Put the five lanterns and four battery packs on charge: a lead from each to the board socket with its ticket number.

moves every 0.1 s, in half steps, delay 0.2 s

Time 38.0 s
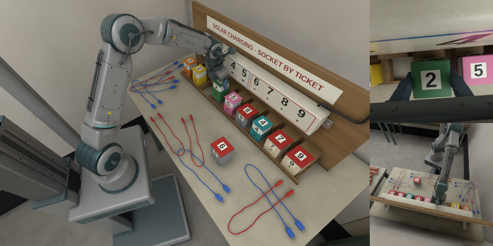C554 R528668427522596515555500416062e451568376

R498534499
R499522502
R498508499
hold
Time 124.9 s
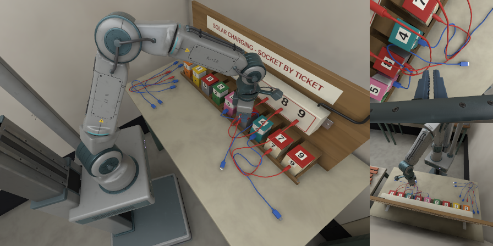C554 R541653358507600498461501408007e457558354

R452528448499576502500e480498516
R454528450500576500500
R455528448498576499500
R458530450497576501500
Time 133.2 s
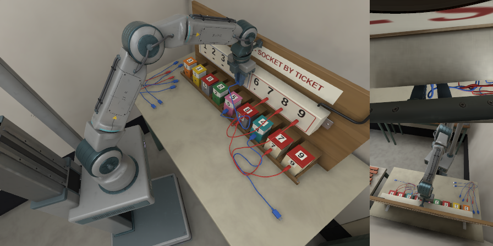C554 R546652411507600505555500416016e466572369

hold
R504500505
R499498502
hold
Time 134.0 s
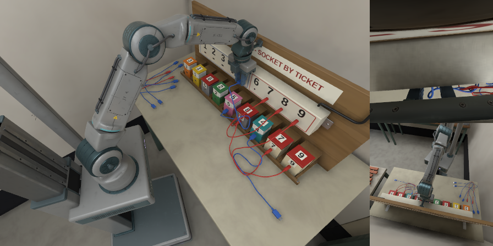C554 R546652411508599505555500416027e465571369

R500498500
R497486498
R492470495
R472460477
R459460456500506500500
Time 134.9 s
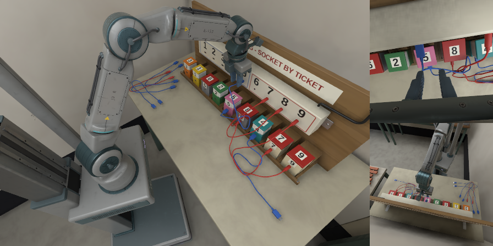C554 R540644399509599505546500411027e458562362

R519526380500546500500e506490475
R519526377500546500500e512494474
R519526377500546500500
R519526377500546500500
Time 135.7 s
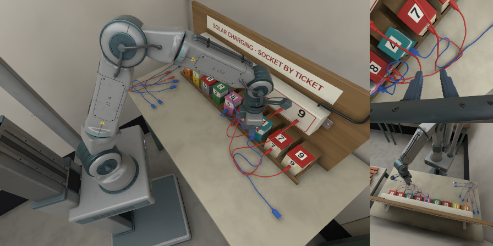C554 R548655346510600499479501402031e462559350

R520526378500546500500
R517528379498546499500e548528480
R521536383498546499500e555536480
R529548391500544500500e564546474
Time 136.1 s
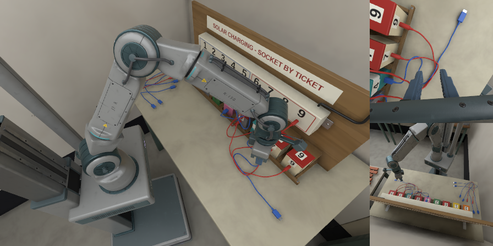C554 R552661320508600496447501415031e470562345

R536564402500540500500
R539580416500538500500
R539586435498532499500
R533584448498524499500
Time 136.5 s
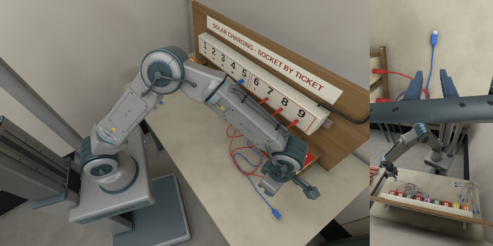C554 R557670299507600494425501433031e483572339

R522566469500514500500
R511544486
R503520495
R500506500499500497500
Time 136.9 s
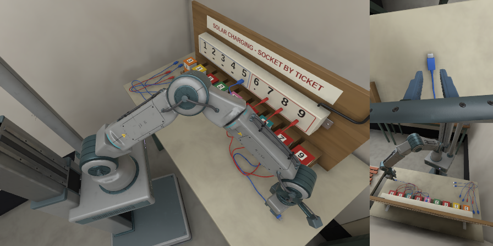C554 R563688288505600493414500448031e496586334

hold
R500498500500500500500
hold
R500500500
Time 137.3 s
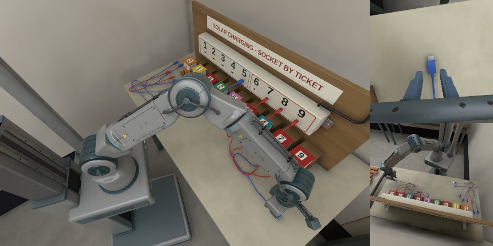C554 R564690287506600492414501449031e497588333

R499502502
R500514500
R502526497
R502532494
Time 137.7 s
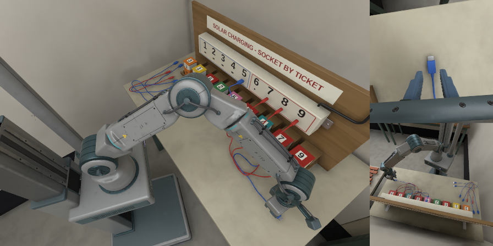C554 R564690287505600492414501449031e497588333

R500532496
R499522497
R501510498
hold
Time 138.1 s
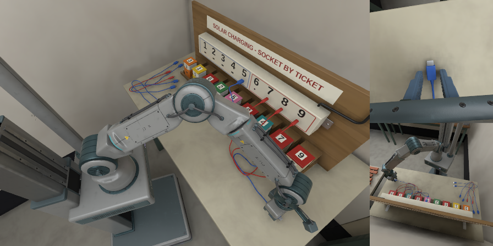C554 R564697286505600492414501449031e499591332

hold
R499500502500498500469
hold
R500500500
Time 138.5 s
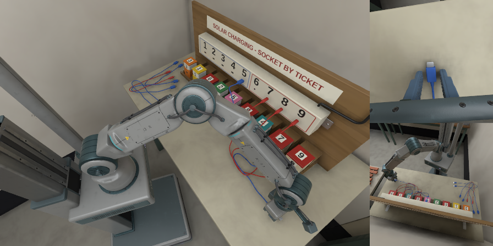C554 R564698286505600492414501449031e499592332

hold
R500498500
R499484502
R490468505
R462458516500494500500
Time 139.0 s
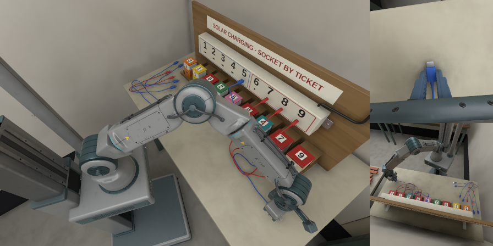C554 R564697286505600492414501448016e499592331

R434456527500486500500
R413460533500482500500e438424527
R406466537500480500500
R407470543499478502500
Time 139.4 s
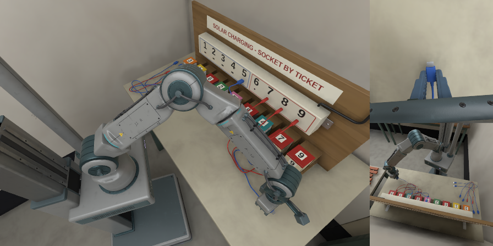C554 R555689290507600493418501443016e493582334

R408472548499476502500
R415474555501476503500
R423476562502476501500
R430480569500474500500
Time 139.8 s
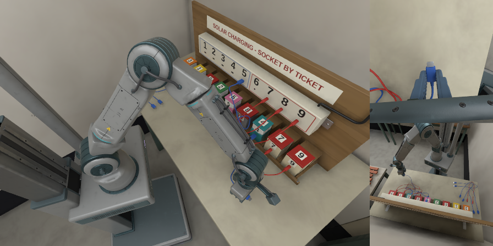C554 R535683300508599493429501430016e477566338

R432482573500474500500
R437482574499474502500
R440480573501472503500
R446480575502472501500
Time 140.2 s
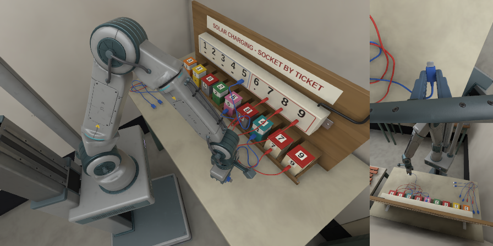C554 R520678315509599495443501418016e462556341

R454478577500474500500
R464478579500474500500
R471478579499474502500
R478476576501474503500
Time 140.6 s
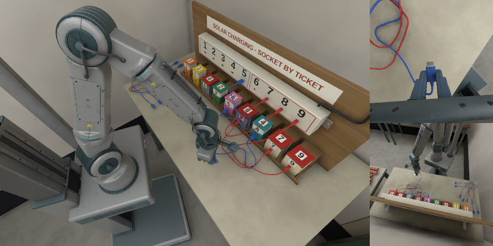C554 R509674332510599496461501408016e447550342

R483476576502474501500
R486476579500476500500e471494508
R487476577500476500500e475496510
R488476575500476500500
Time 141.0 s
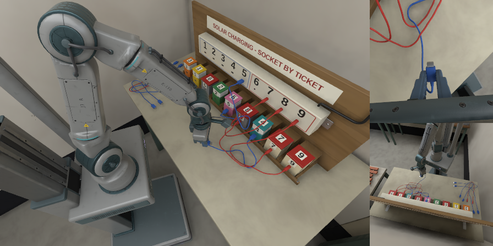C554 R505669346509600498477500403016e439547342

R491476575502476501500
R497478572502478501500
R507478568500480500500
R512480564500480500500
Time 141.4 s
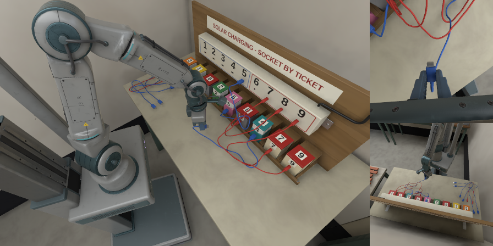C554 R503664365509600500497500400016e435547344

R516482560502482501500
R520482555503484499500
R524482553501486498500
R525482551500486500500
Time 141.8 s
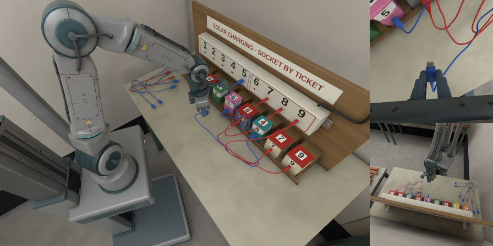C554 R505659378509600501511500401016e435548348

R525484551500486500500
R525484551500486500500
R523484550500486500500
R521486542500488500500
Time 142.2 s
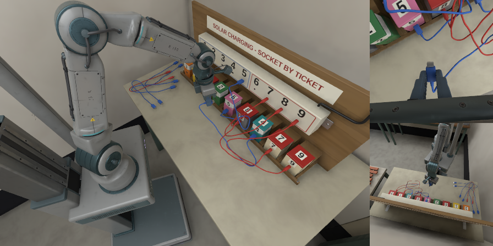C554 R510656388509600502520500402016e438550353

R516490531500490500500
R509494520
R505496510503498499500
hold
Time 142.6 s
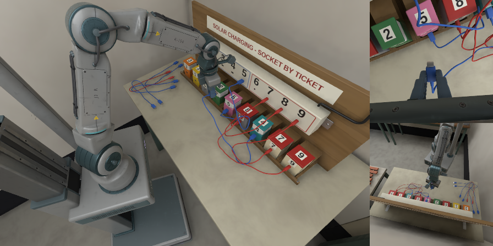C554 R514653397509600503529500404016e441553358

hold
hold
hold
R506500509500496500500
R514498523500490500500
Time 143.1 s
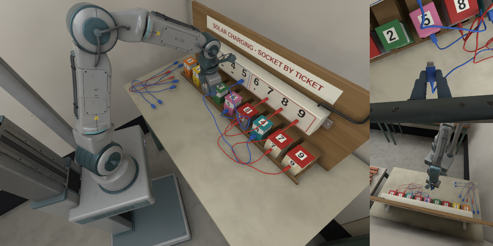C554 R515653398509600504530501405016e441553358

R525496547500484500500
R535494565500478500500
R544494577500472500500e536540548
R547494579500470500500
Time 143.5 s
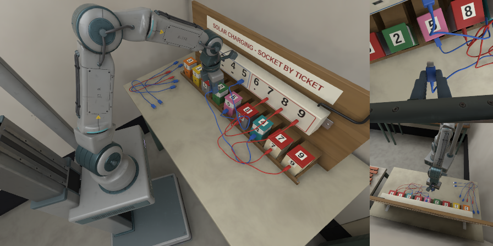C554 R518652403509600504536501407016e444556361

R544496565500478500500
R539498546501488498500
R531500529
R523500517
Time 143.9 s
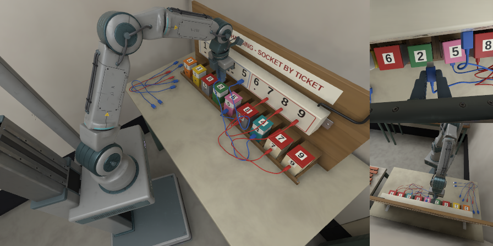C554 R527651419508600505553500415016e452565371

R514500509
R507500504
hold
hold
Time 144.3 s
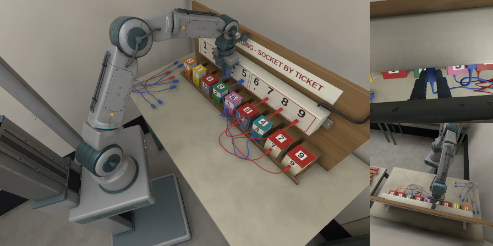C554 R532651423508599506555500416016e457569373

hold
R508500503
R515502507
R518502509
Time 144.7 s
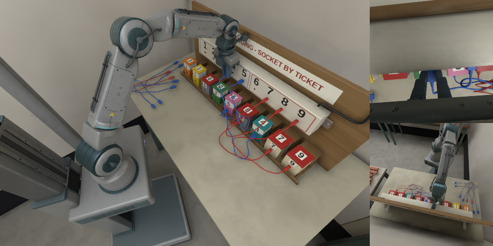C554 R533651423508599506555500416016e457569374

R515500510500498500500
R517500511
R519500512
hold
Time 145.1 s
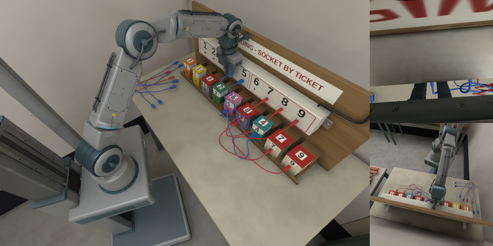C554 R536652425507600505556500417016e460572375

R512502507
hold
hold
R505500503
R499500502
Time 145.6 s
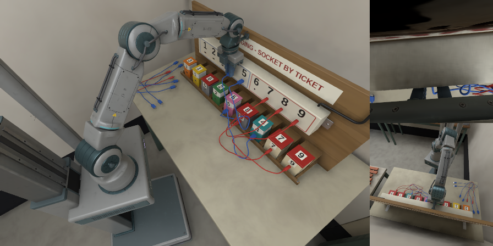C554 R536652426507600505556500417016e461574376

R497498501
R500498500500500500511
hold
R500500500
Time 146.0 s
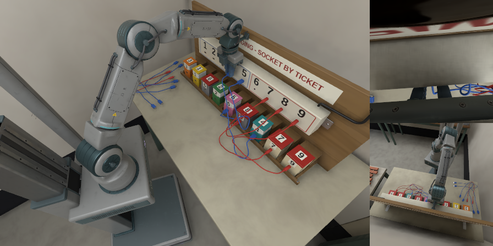C554 R536652426508600505556500417017e460573375

hold
R500498500
R498486499
R492470495
R470460484
R446462478500502500500
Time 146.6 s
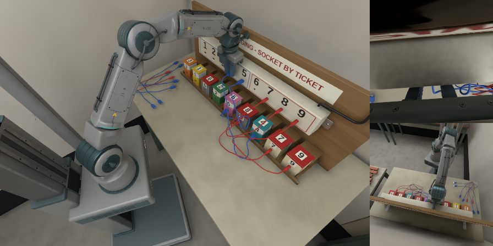C554 R536650426508600505556500417027e460573375

R421494498500504500500
R407530527500508500504
R404554548500508500500
R403556552500508500500e450500527
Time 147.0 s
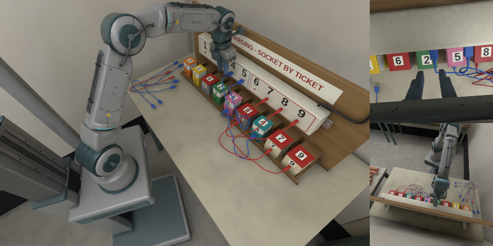C554 R526645423508600506554501416027e452564371

R404556551500510500500
R403558552500510500500
R405558553500510500500
R406558552500510500500
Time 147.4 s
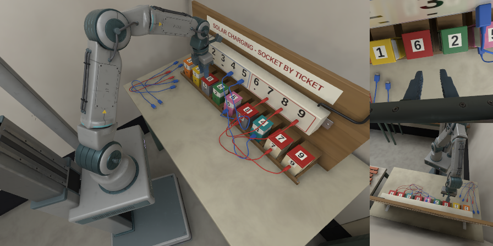C554 R505656434508600505549500413031e441564376

R405558553500508500500
R403558552502508501500
R404558551502508501500
R407558550500510500500
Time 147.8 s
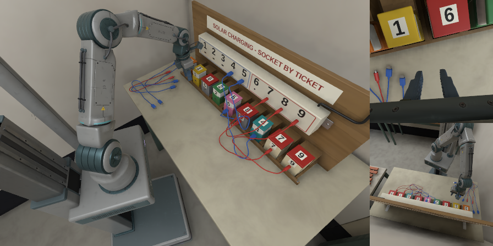C554 R487667444509600504543500410031e432567383

R415558548500508500500
R428560542500506500500
R460550527500504500500e475536532
R485540512
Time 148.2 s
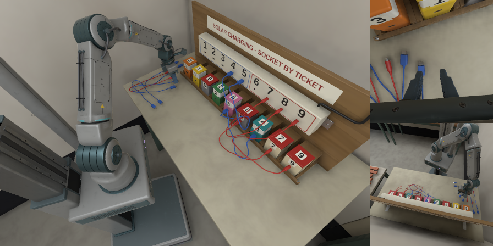C554 R465682457509600504536500407031e423574391

R501520503
R502506501502500501500
hold
hold
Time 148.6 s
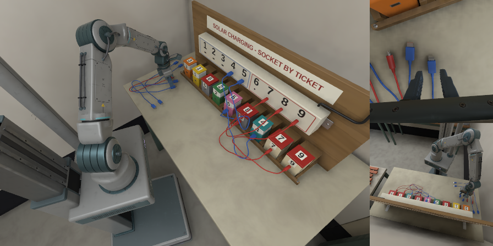C554 R460690461509600503534500406031e420580396

R503512499500502500500
R504526498
R506532499500502500500
R503530499500502500500
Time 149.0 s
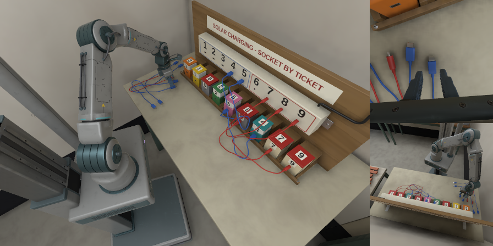C554 R460690461509600504534501406031e420580397

R503520499
R500510500
R500502500
hold
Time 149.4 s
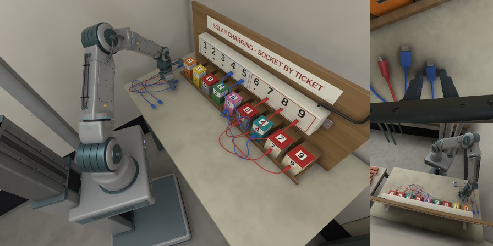C554 R460697460509600504533501405031e421584399

R500500500500500500469
hold
hold
hold
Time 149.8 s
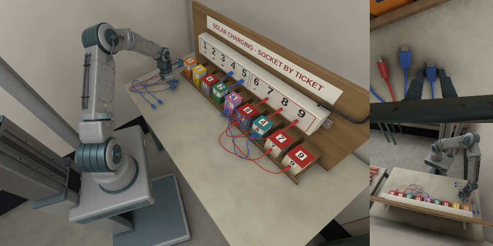C554 R461698461509600504533501406016e421584399

R500496500
R498484499
R504472498
R531464489500490500500
R562466477500480500500
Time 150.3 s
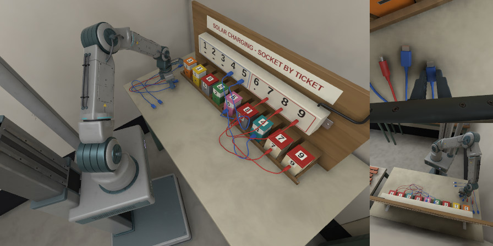C554 R460696461509600504533501405016e421583399

R585470471500474500500
R592478470500472500500
R583486484500478500500
R569494496500486500500
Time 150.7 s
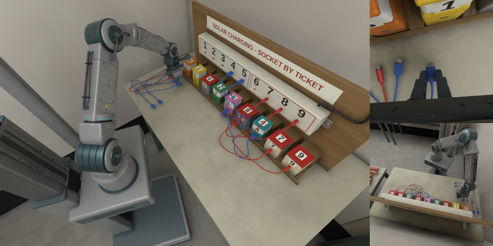C554 R474689456508600505546501411016e428578394

R545498507
R530500512500498500500
R515500510
R507502504
